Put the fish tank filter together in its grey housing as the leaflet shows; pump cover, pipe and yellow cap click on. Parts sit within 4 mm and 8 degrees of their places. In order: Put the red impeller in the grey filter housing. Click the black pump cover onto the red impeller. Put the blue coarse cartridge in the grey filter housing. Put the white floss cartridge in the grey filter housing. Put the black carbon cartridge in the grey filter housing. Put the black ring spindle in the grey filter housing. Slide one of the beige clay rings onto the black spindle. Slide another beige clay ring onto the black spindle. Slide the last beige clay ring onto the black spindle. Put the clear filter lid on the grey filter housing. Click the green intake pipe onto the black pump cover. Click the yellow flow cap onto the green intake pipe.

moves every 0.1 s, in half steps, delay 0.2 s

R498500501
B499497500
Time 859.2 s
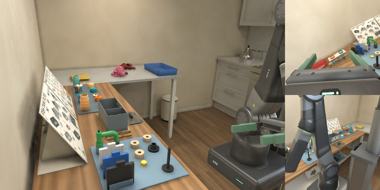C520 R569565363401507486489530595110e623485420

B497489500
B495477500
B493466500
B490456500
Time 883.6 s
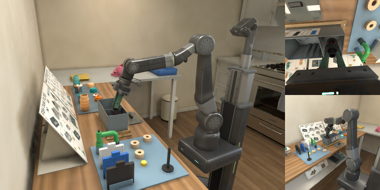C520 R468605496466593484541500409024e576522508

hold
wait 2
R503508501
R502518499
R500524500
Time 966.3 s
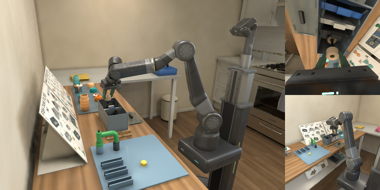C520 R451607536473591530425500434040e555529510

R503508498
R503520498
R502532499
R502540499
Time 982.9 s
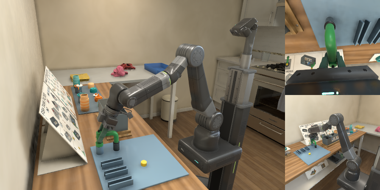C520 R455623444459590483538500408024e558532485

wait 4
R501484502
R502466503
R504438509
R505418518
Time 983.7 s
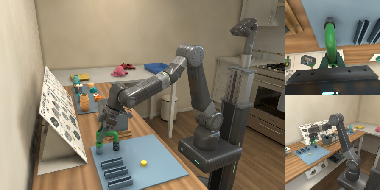C520 R455622444459590484538500408023e558532485

R510412537
R515420555
R519430571
R521442582
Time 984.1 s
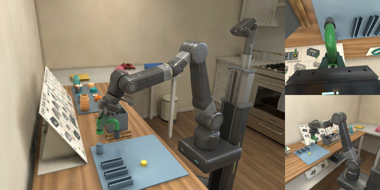C520 R456607448459590483538500408023e563528490

R523454588
R524462593
R525470594
R525478594
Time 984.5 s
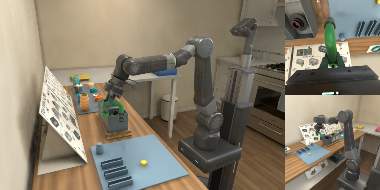C520 R460594466459590483538500408023e572524499

R525498594
R523518588502498499500
R518536563
R511546534
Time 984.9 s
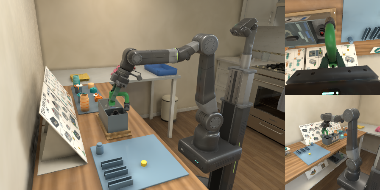C520 R465590486459590483538500408023e580521507

R504538514
R502522503
R503508501
hold
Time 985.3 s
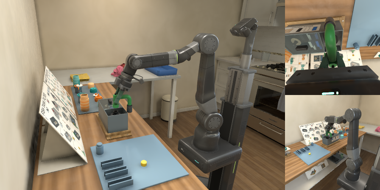C520 R468598496460590483539500408023e581521509

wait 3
R502500499
hold
hold
R502498499
hold
hold
R502504499
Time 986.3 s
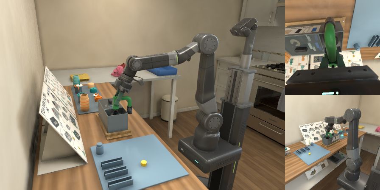C520 R468600496460590483539500408023e581521508

R502508499
R502506499
R501502502
hold
R502500499
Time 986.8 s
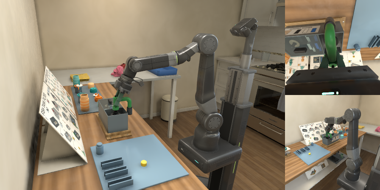C520 R468601495460590483539500408023e580521508

hold
hold
hold
R503506501
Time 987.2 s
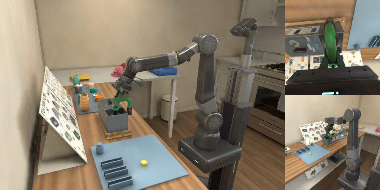C520 R468601495460590483539500408023e580521508

R502514499
R502520499
R502522499
R503518501499500503500
R500512500
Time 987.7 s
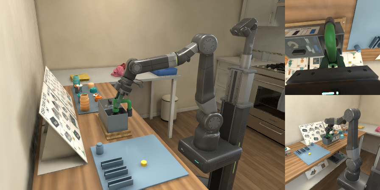C520 R468604495460590483539500408023e579521508

R500510500500500500500
R500516500
R500522500501500497500
R499524498
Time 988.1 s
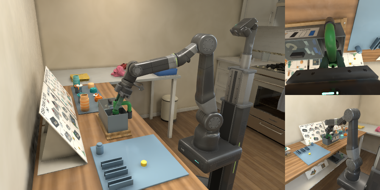C520 R468607495459589483539501408023e579521508

R499524498
hold
hold
R500516500502500499504
R502510499500500500508
